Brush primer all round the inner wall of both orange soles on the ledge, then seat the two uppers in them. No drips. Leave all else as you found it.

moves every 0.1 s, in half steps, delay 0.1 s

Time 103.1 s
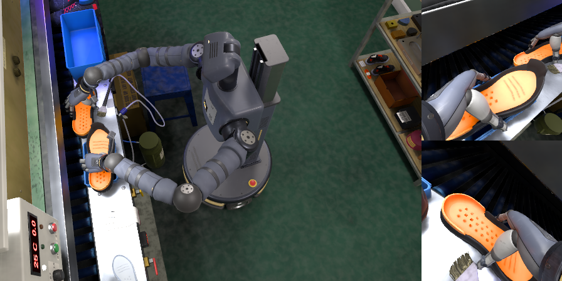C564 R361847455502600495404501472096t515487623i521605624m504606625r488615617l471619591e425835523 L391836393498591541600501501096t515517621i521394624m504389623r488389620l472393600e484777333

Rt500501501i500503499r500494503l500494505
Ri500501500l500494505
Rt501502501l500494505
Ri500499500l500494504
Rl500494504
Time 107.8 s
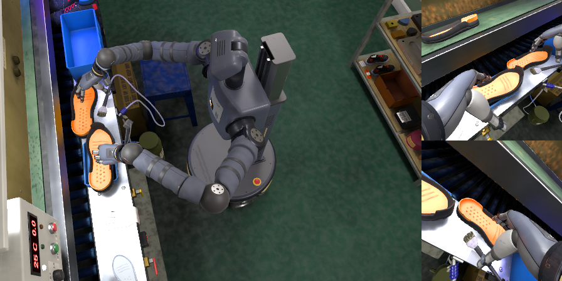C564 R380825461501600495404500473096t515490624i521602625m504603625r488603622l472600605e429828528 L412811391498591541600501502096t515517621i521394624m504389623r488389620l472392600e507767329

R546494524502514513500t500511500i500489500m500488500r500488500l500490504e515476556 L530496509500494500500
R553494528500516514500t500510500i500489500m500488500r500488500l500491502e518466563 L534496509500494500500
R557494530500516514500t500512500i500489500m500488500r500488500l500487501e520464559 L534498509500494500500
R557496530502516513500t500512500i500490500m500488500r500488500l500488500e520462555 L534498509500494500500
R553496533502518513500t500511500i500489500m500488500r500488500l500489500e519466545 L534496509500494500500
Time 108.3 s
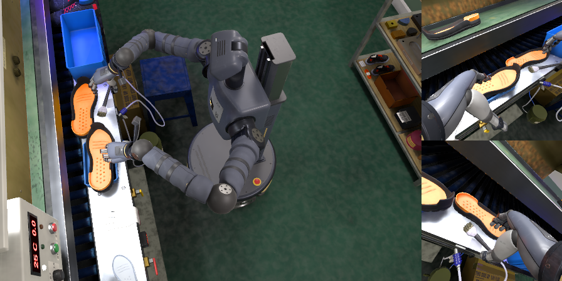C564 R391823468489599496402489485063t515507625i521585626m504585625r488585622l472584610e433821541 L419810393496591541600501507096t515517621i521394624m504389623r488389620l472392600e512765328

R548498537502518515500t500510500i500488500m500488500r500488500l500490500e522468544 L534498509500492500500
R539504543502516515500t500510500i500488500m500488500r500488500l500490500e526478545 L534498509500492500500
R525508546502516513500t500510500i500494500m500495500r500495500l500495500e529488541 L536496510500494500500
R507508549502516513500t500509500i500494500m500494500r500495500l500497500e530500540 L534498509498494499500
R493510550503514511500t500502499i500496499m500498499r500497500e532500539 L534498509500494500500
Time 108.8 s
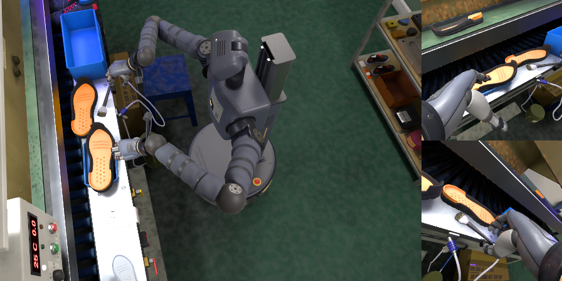C564 R402824479475597500403475501030t515523625i521569626m504568626r488568622l472568609e440814553 L429810396493591540599502513096t515517621i521394624m504389623r488389620l472392600e519762328

R482514548502512508500t500501500i500497500m500498500r500498500e533502537 L534498509500494500500
R477514545499510509500t500503499i500498499r500498500e537496535 L534496509501494498500
R477514545499510509500t501510498i500496499m500498500 L534498509501494498500
R480516544502510508500t500501500i500499500m500499500 L534498509500494500500
R482518545502510508500t500504499i500497500m500498499 L536498510498494499500
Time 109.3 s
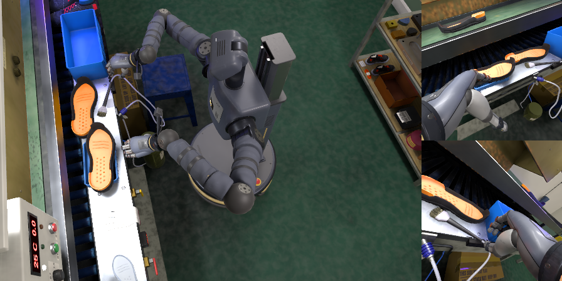C564 R397827493465594505407465512017t515532623i521563625m504565625r488565622l472567610e452814565 L439809399490591540598502520096t515517621i521394624m504389623r488389620l472392600e526759327

R485518543500510507500t500498501i500502501m500499500 L534498509498494499500
R488522538500508507500t500498501m500500501 L534498509500494500500
R495524527501506506500m500501500 L534498509500494500500
R503520511 L528498508500494500500
R504514500 L518500504
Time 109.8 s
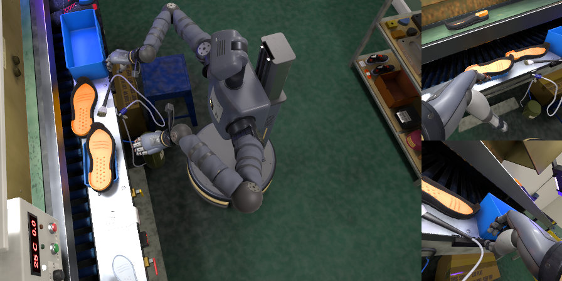C564 R394833503461591509410460519020t515529624i521564626m504564625r488565622l472567610e459812571 L448808401488591539596502526096t515517621i521394624m504389623r488389620l472392600e531757328

L508500503
hold
R501500498
hold
Lt500499500
Li500497498m500501500
Lt500498501i500498499m500502501r500501501
Lt500497502i500499500m500503502r500502501l500502501
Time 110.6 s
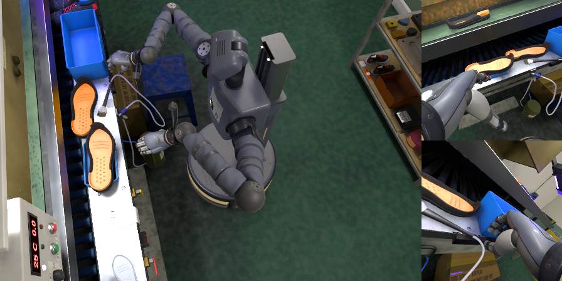C564 R395835502461591509410460519020t515529625i521564626m504565625r488565622l472567610e459813571 L450808402487591539596502527096t515516621i521394624m504390623r488389620l472392600e532757328

Li501499500m500503502r500504502l500503502
Lt500497501l500503502
hold
Lm500501500
hold
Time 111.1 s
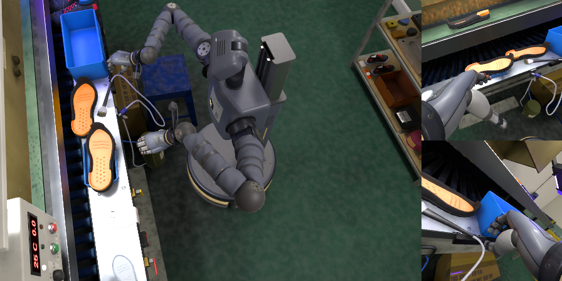C564 R395835502461591509410460519020t515529625i521564626m504565625r488565622l472567610e459813571 L450808402487591539596502527096t515512623i521394624m504393625r488393622l472395602e532757328

hold
L500500496
L500498488500498500500
L499496478
L498496468501498503500e525512490
L499496460501498503500e534512491
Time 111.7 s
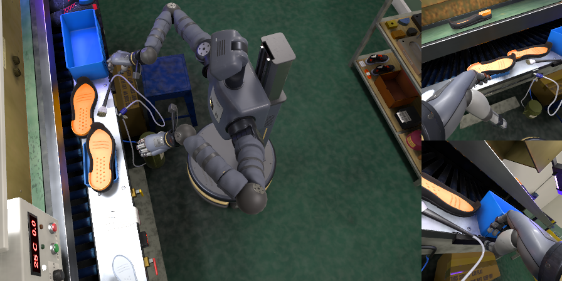C564 R395835502461591508410460519020t515529625i521564626m504565625r488565622l472567610e459813571 L450808398487591539596502528096t515512623i521394624m504394625r488393622l472395602e534758327

L499494452501498506500e540518489
L499494448501496506500e543524487
L501494442503496507500e549530486
R500498500 L503496438505498508500e552536485
L507500436505500508500e553544483
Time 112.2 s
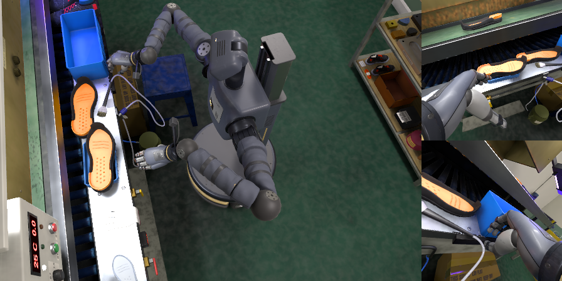C564 R395835502461592508410460519020t515529625i521564626m504565625r488565622l472567610e459813571 L449806384481589541595506531096t515512623i521394624m504394625r488393622l472395602e545764323

L508502437506502509500e552552485
L506506440510504511500e549560486
L507512448510506514500e544568485
L505518454510508514500e536578484
L502522463511510516500e526582488
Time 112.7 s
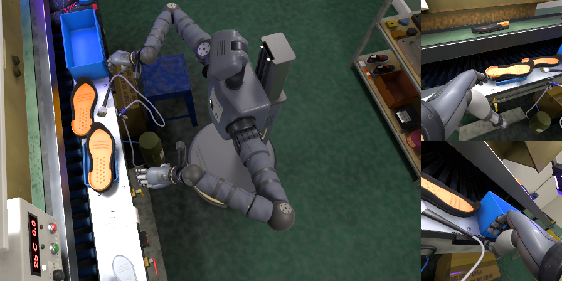C564 R395834502461591508410460519020t515529625i521564626m504565625r488565622l472567610e459812571 L451809367473582550595515527096t515512623i521394624m504394625r488393622l472395602e560785318

L496526476513512517500e514588490
L489528491512516519500e502592489
L483532504511520521500e489590491
L478532520511522523500e479586496
L472528537509524524500e462584497
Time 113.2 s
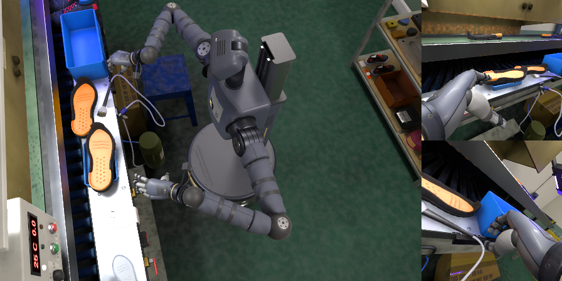C564 R395834502461591509410460519020t515529625i521564626m504565625r488565622l472567610e459812571 L447816367468570564594531514096t515512623i521394624m504394625r488393622l472395602e560809315

L468530551507524523500e451582500
L464524565506526525500e440574503
L464520577503526525500e433562506
L467516588501528524500e426554509
L472512595501528524500e422544513
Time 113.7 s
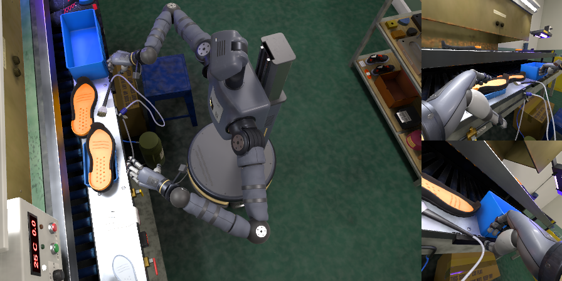C564 R395834502460591509410460519020t515529625i521564626m504565625r488565622l472567610e459813571 L438821386471559575585552492096t515512623i521394624m504394625r488393622l472395602e542829317

L475510597499528525500e421534514
L481508599494526525500e422526515
L486506599494524522500e421514517
L490506595494524522500e426504517
L497508588493522519500e433500517
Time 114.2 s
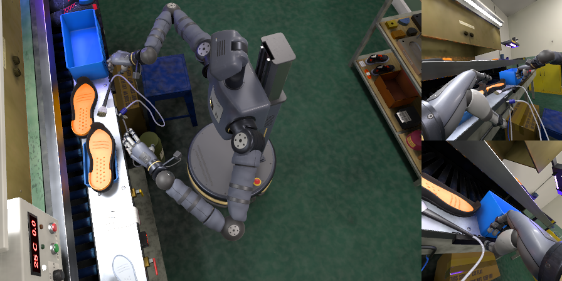C564 R395834502461591509410460519020t515529625i521564626m504565625r488565622l472567610e459813571 L434823411477557579569567472096t515512623i521394624m504394625r488393622l472395602e524834320

L502508581491520518500e439498519
L505506571492518516500e443492519
L504506561492514514500e453490515
L504508550493512512500e461492514
L506506539495510509500e469492512
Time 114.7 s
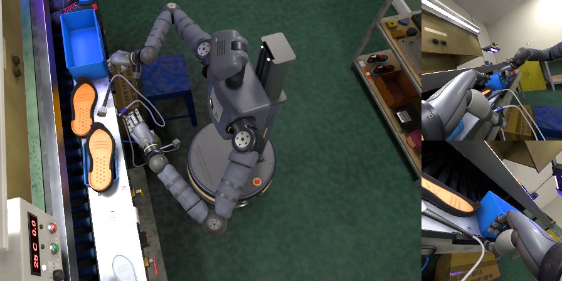C564 R395835502461592509410460519020t515529625i521564626m504565625r488565622l472567610e459813571 L434826432482560578550574455096t515512623i521394624m504394625r488393622l472395602e506833326

L505504529496508507500e479494508
L504502517e487496506
L502502508499502502500e494498501
hold
hold
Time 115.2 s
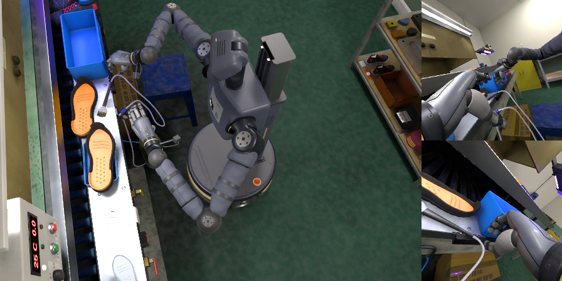C564 R395835502461592509410460519020t515529625i521564626m504565625r488565622l472567610e459813571 L435827437483561577546574451096t515512623i521394624m504394625r488393622l472395602e502832327

R500500500499500502500t500502500i500498500r500499500l500498500 L499502502
R496506500501500503500t500503499 L488514516
R490512496501500506500t500508498i500496499m500499500 L474528531
R486520496500502507500t500501500i500499500m500498501 L461542548502500501500
R488526497502502508500t500498501i500501500 L451552559
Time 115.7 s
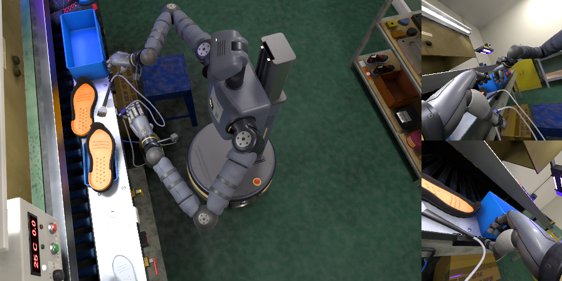C564 R393836502458590509412457519014t515534623i521561625m504564625r488564622l472566610e459813571 L431831442483561577546575451096t515512623i521394624m504394625r488393622l472395602e499834330

R490526496502502508500m500499500 L449556563501498503500
R492524497502502508500i500501500 L451556564501498503500e459544566
R492522497500500507500 L451554564e465548572
R494520499 L452554562502500501500e472550579
R494516499501500503500 L457554558e480546577
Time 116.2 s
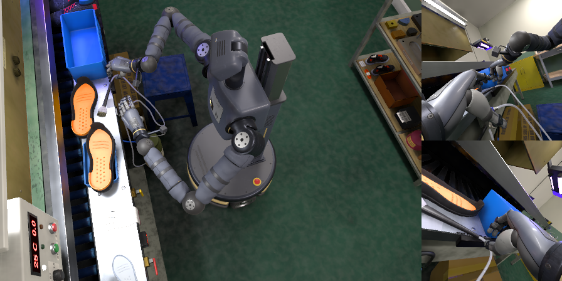C564 R390843501452587510415451519017t515531625i521563625m504563625r488564622l472565610e458817570 L416847461482559578545576453096t515512623i521394624m504394625r488393622l472395602e486850353

R494514499 L465552553501498503500e486542572
R496514500 L474548545e493536561
R494510501 L484544542e498530553
R497508501 L487542539e500526549
R497508501 L490542536500500500500e503524549
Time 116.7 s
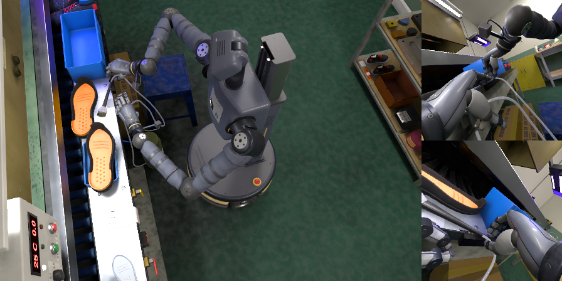C564 R389846501451586511416450519017t515531625i521563625m504563625r488564622l472565610e458818569 L410859473481559579544577453096t515512623i521394624m504394625r488393622l472395602e484858367

R497508501 L488536528e504520543
R498508499 L487528518e502514534
R498508499 L488520511e501508524
R497506501 L490514505l499500500
hold
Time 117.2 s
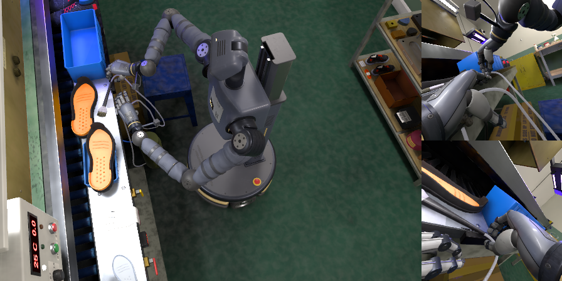C564 R388848501451586511416450519017t515531625i521563625m504563625r488564622l472565610e458819569 L407867479481559579543577453096t515512623i521394624m504394625r488393622l473395602e485863378

hold
Ll499500500
Ll498501501
Ll498500500
Ll498500500
R496502500
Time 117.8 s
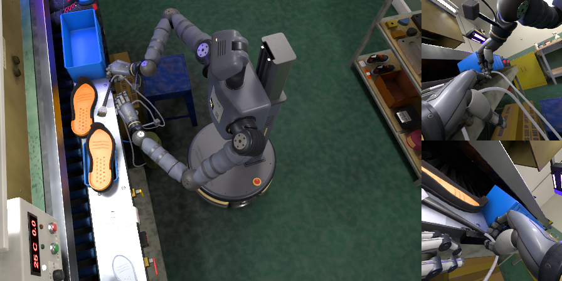C564 R388849501451586511416450519017t515531625i521563625m504563625r488564622l472565610e458819569 L407867479479559578543577453096t515512623i521394624m504394625r488393622l472397603e485863378

Ll498498499
hold
Ll498496498
hold
Ll499497498
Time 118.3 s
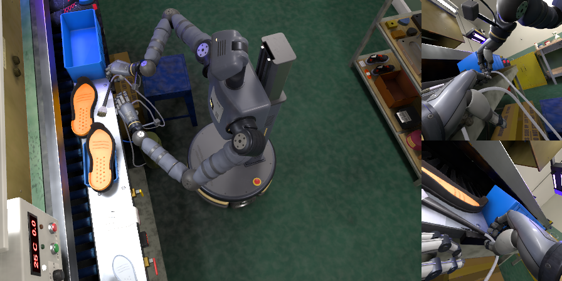C564 R388849501451586511416450519017t515531625i521563625m504563625r488564622l472565610e458819569 L407867479479559578543577453096t515512623i521394624m504394625r488393622l472395602e485863378

hold
R498504499
Rt500506500i500495500m500496500r500495500l500494500
R497504501
Rt500506500i500495500m500495500r500495500l500494500
Rt500501499i500494500m500495500r500495500l500494500
Rt500500499m500495500r500495500l500494500
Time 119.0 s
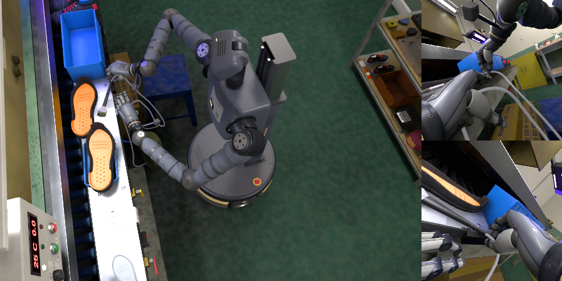C564 R388849501451586511416450519008t515535625i521558626m504558625r488559622l472559610e458819569 L407867479479559578543577453096t515512623i521394624m504394625r488393622l472396602e485863378

Ri500494500m500495500r500495500l500494500 Ll498498499
Ri500499499m500495500r500495500l500494500
Rm500495500r500495500l500495500
Rt501507498i500494498m500499499r500494500
Rt501508498i500493499m500499499
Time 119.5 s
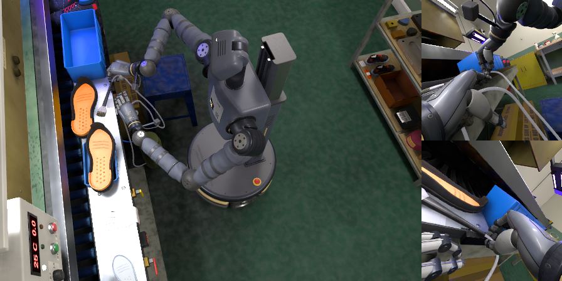C564 R388849501451586511416449519006t515533624i521555625m504553626r488551622l472550610e458819569 L407867479479559578543577453096t515512623i521394624m504394625r488393622l472395602e485863378

hold
Rt501508498m500498499
Rt501509498i499494498
hold
Ll499500500
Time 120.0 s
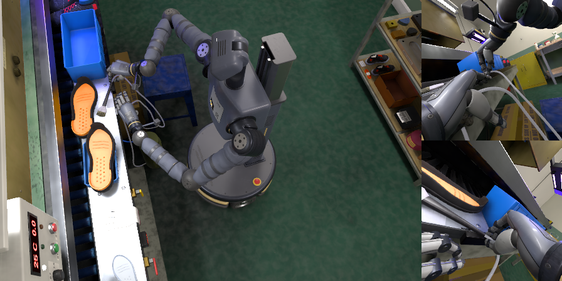C564 R388849501451586511416449519004t515534624i521553626m504553625r488548622l472549610e458819569 L407867479479559578543577453096t515512623i521394624m504394625r488393622l472395602e485863378

Ri499493498m500497499
hold
hold
Rt501510498m501497499
Ri500493498
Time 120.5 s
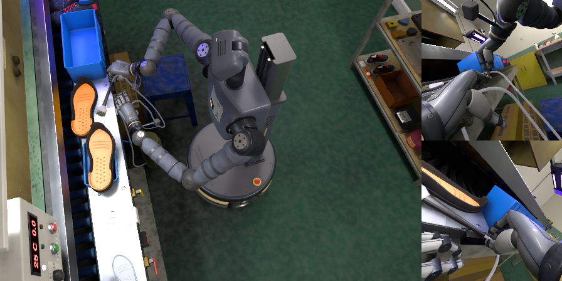C564 R388849501451586511416449519004t515534625i521552626m503553626r488547622l472549610e458819569 L407867479479559578543577453096t515512623i521394624m504394625r488393622l472395602e485863378

Rm501497499
Rt501511497i500492497m500496498 Ll500501500
hold
Li501500500m501500500r500516501l500502501
Li502500500r500544492l502525506
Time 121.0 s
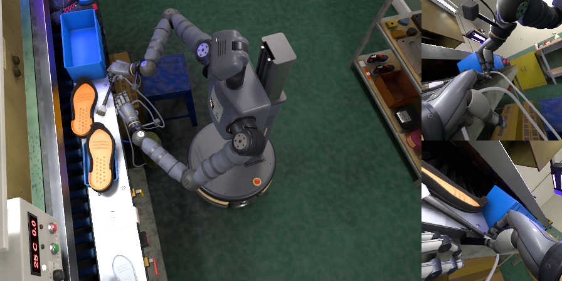C564 R388849501451586511416449519003t515534625i521551626m504553626r488547622l472549610e458819569 L407867479479559578543577453096t515512623i521394624m504394625r488393622l473397603e485863378

Lm502500500r502563465l505556493
Lr502549448l506561466
Ll504538454
Ll500508461
Ll499497480
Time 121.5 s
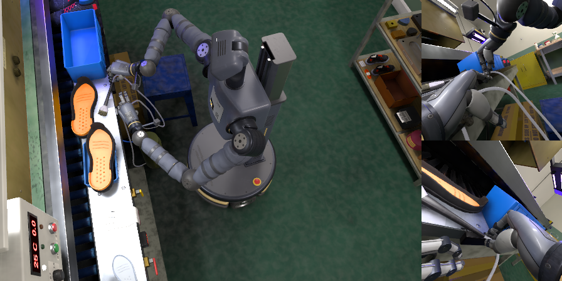C564 R388849501451586511416449519003t515533625i522551626m504553626r488547622l472549610e458819569 L407867479479559578543577453096t515512623i523396625m506394625r490460575l479462576e485863378

Lr501500496l499494487
Lr501500495l500494487
Lr501500495l501494488
Lr500500494l502494488
Lr500500493l503495489
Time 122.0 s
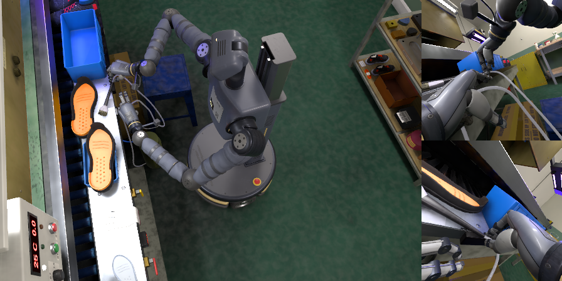C564 R388849501451586511416449519003t515533625i522551626m504553626r488547622l472549610e458819569 L407868479479559578543577453096t515512623i523396625m506394625r491461571l477464564e485863379

Lr499499493l502495489
Lr499499492l502494490
Ll502493489
Lr499498492l502493490
Lr499498492l503493490
Lr499497491
Ll503492491
hold
Lr499496491
Lr499496490
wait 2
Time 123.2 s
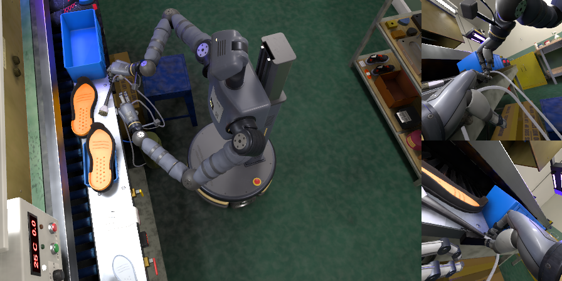C564 R388849501451586511416449519003t515533625i522551626m504553626r488547622l472549610e458819569 L407868479479559578542577453096t515512623i523396625m506394625r490461569l479464563e485863379

Lr498496490l502492491
hold
Ll503492491
Ll502492492
hold
hold
hold
Lr499496489
Ll501493492
hold
hold
Lr498496489
Ll501493493
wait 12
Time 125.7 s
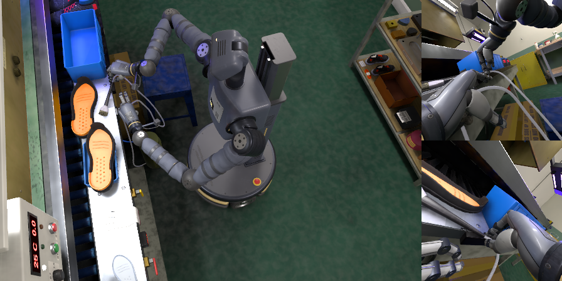C564 R388849501451586511416449519003t515533625i522551626m504553626r488547622l472549610e458819569 L407868479479559578543577453096t515512623i523396625m506394625r490461569l478464563e485863379

hold
hold
hold
hold
hold
Ll501493492
hold
hold
hold
hold
Lr499496488
hold
hold
hold
hold
hold
hold
hold
Lr498496489
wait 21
R501492498508500498500
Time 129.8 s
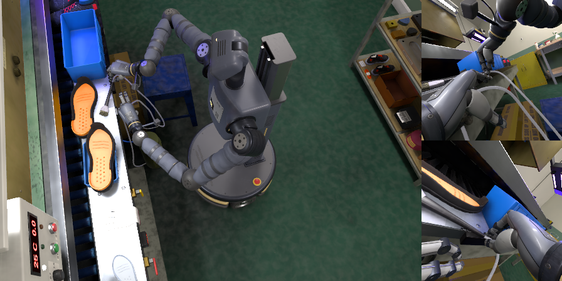C564 R388849501451586511416449519003t515533625i522551626m504553626r488547622l472549610e458819569 L407868479479559578543577453096t515512623i523396625m506394625r490461568l478464563e485863379

R504478498515500498500
R503460495523500498500t501513496m501495498
R504448493529500499500t501514496i499493497
R502442485533498504500t501515495i499492497e461496469
R497438479534496509500t501516495i499491497m500495498
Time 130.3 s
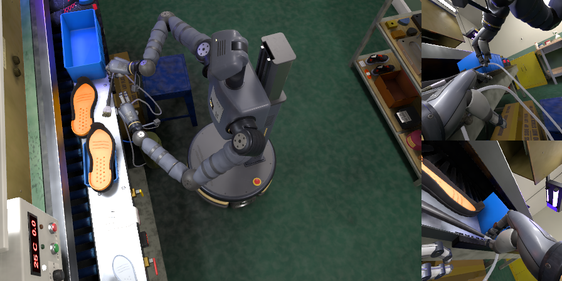C564 R389839501451583527415448509003t515533625i522550626m504552626r488547622l472549610e453820565 L407868479479559578543577453096t515512623i523396625m506394625r490461568l478464563e485863379

R493436477533496511500t501518495m500494498
R493438477533494511500t501519494i498490496m500494497
R494438475535492512500t502520494m500494497
R496438472535492512500t502521493i498488496m500493497
R497438467532492513500t502522493i499487495
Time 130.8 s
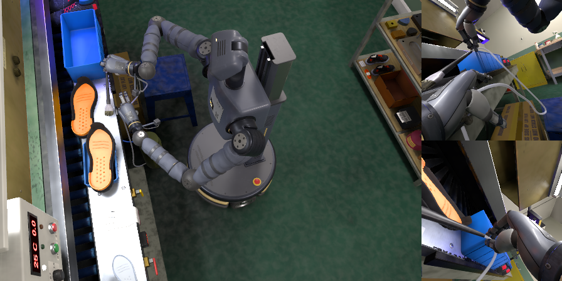C564 R387821495441565548422439486002t515534625i521551626m504552626r488547622l472549610e443818555 L407868479479559578543577453096t515512623i523396625m506394625r490461568l478464563e485863379

R495438466532490513500t503523492
R496438465533488511500t503525491i498486494m501492496e477470476
R496436465533486511500t502526490i497485494m501491496
R496438465532486513500t503527490
R493442465531486510500t503528489i500484493m502490495
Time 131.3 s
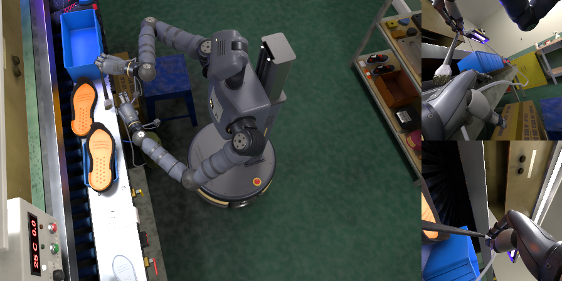C564 R386800485428538558433440456001t514535625i517550625m502552627r488547622l472549610e435811547 L407868479479559578543577453096t515512623i523396625m506394625r490461568l477464563e485863379

R488448467532486508500t504529488i503484493
R481456467532486508500i500483493
R474466470532486506500t502531487m501490495
R469472471531484503500t503531486i499482492m501489494 Lr499496490
R465476473532484501500t503533486i498482492e505478508 Le496498502
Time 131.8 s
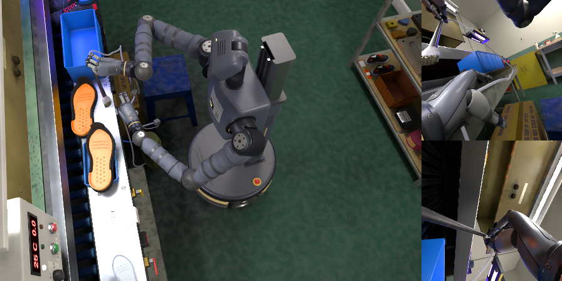C564 R380788476419515556444454432001t516535625i521550626m504552627r488547622l472549610e433805544 L407868479479559578543577453096t515512623i523396625m506394625r490461568l477464563e485863379

R464480475534484502500t503534485i498481491e506474506
R466478474534484502500t503535484m501488494e504480505
R466478474532484501500t503535483i498480490m501488493
R465478473532484501500t504536483i498478490 Ll501494492
R465478476534486502500t504537482
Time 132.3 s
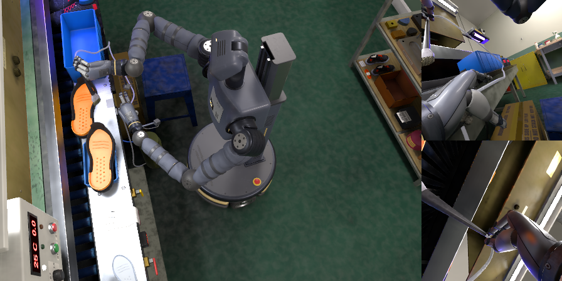C564 R370781469411498546455478413000t516536625i521551626m502549626r488547622l472549610e433800545 L407868479479559578543577453096t515512623i523396625m506394625r490461568l477464563e485863378

R470480479529488502500t504538481i497477489
R477486484521490501500t504539480i497477489
R487492490512494500500m503490494
Rt503540479 Lr498496490
R498500499500498500500
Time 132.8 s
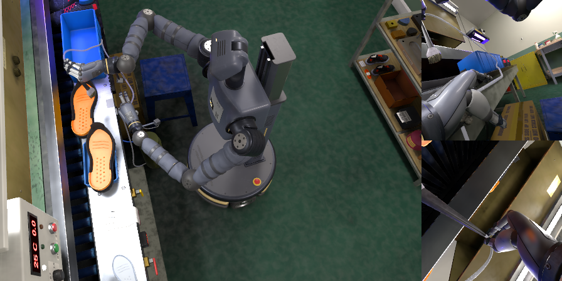C564 R366777465409490539461493408000t517536625i522551626m502548625r488547622l472549610e433797545 L407868479479559578543577453096t515512623i523396625m506394625r490461568l477464563e485863378

hold
hold
hold
hold
hold
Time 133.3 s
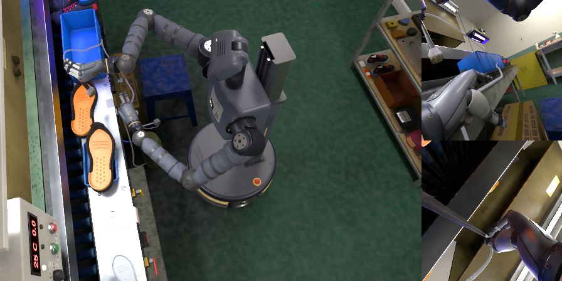C564 R365777465408490539462492408000t517536625i522551626m502548625r488547622l472549610e434797545 L407868479479559578543577453096t515512623i523396625m506394625r490461569l477464563e485863378

hold
hold
hold
hold
Ll502493493
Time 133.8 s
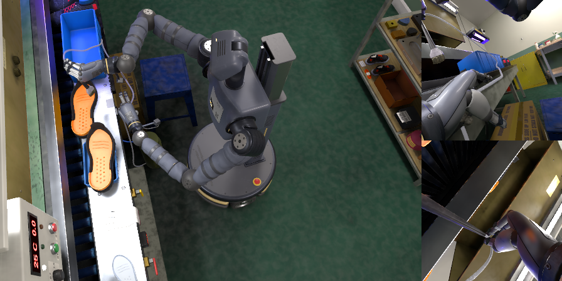C564 R365777465408490539462492408000t517536625i522551626m502548625r488547622l472549610e434797545 L407868479479559578543577453096t515512623i523396625m506394625r490461569l477464563e485863378

hold
hold
hold
hold
hold
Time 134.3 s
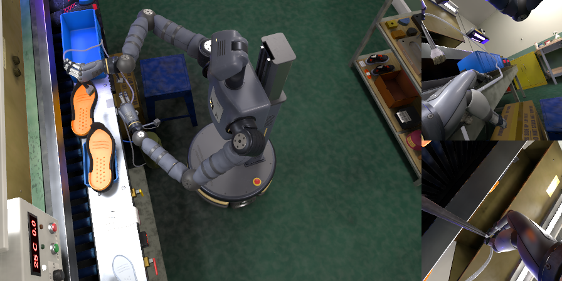C564 R365777465408490539462492408000t517536625i522551626m502548625r488547622l472549610e434797545 L407868479479559578543577453096t515512623i523396625m506394625r490461569l477464563e485863378

hold
hold
Lr499496489
hold
hold
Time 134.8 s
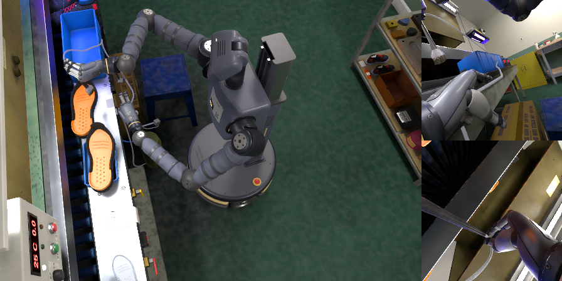C564 R365777465408490539462492408000t517536625i522551626m502548625r488547622l472549610e434797545 L407868479479559578543577453096t515512623i523396625m506394625r490461568l477464563e485863378

hold
hold
hold
hold
Lr498496489
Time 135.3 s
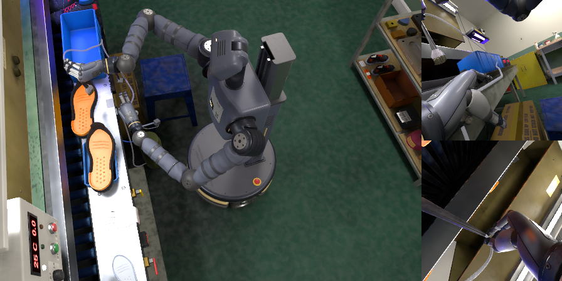C564 R365777465408490539462492408000t517536625i522551626m502548625r488547622l472549610e434797545 L407868479479559578543577453096t515512623i523396625m506394625r490461568l477464563e485863378

hold
hold
Lr498495489
hold
Lr498496489
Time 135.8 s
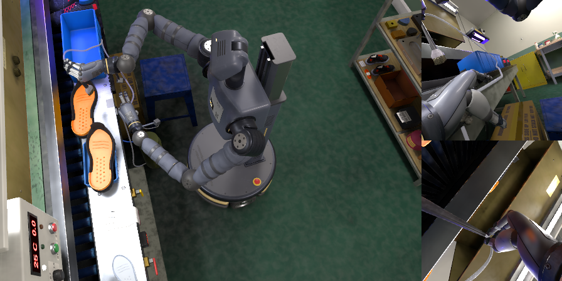C564 R365777465408490539462492408000t517536625i522551626m502548625r488547622l472549610e434797545 L407868479479559578543577453096t515512623i523396625m506394625r490461568l477464563e485863378

hold
hold
Lr498495489l502493492
hold
hold
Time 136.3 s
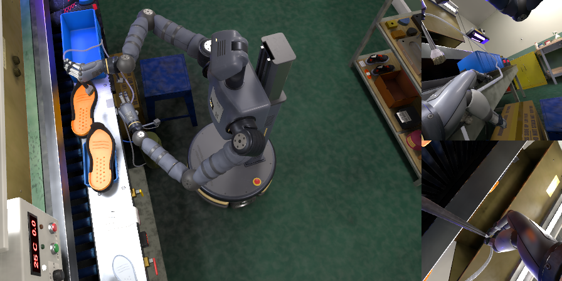C564 R365777465408490539462492408000t517536625i522551626m502548625r488547622l472549610e434797545 L407868479479559578543577453096t515512623i523396625m506394625r490461568l477464563e485863378

Lr499496489
hold
hold
hold
hold
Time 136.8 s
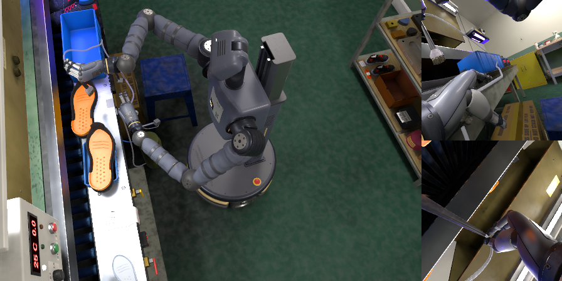C564 R365777465408490539462492408000t517536625i522551626m502548625r488547622l472549610e434797545 L407868479479559578543577453096t515512623i523396625m506394625r490461568l477464563e485863378

hold
Lr498496489
hold
hold
Ll502493493
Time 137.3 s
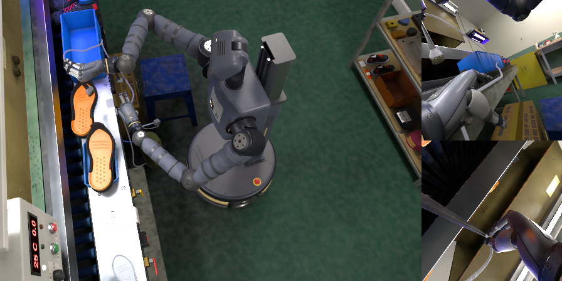C564 R365777465408490539462492408000t517536625i522551626m502548625r488547622l472549610e434797545 L407868479479559578543577453096t515512623i523396625m506394625r490461568l477464563e485863378

hold
Lr498495489
Lr498496489
hold
hold
